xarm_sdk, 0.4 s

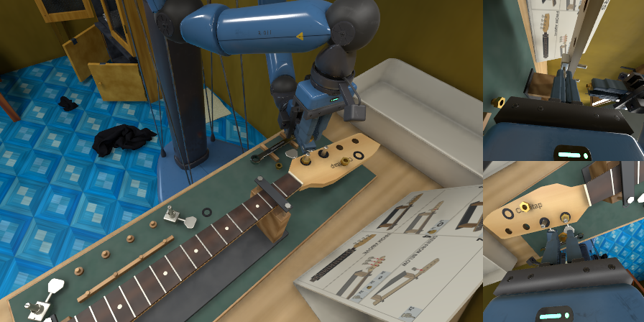R 510 -74 208, 0 0 -100, -29 -96 0, 16. L 496 -30 124, 85 -53 0, 0 0 100, 4. Base. Camera 697 -456 605, -44 44 -78, 66 75 6
right.set_servo_cartesian([510.5, -73.5, 208.1, 179.9, 0.0, -17.1])
right.set_gripper_position(144)
left.set_servo_cartesian([496.4, -30.1, 123.9, 90.1, 0.2, 58.2])
left.set_gripper_position(34)
base.move(0.0, 0.0, 0.0)

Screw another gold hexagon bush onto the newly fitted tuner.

right.set_servo_cartesian([540.3, -42.2, 219.3, 179.9, -0.2, 5.2])
right.set_gripper_position(0)
left.set_servo_cartesian([496.0, -30.0, 124.1, 90.1, 0.1, 58.2])
left.set_gripper_position(0)
base.move(0.1, 0.0, 0.0)
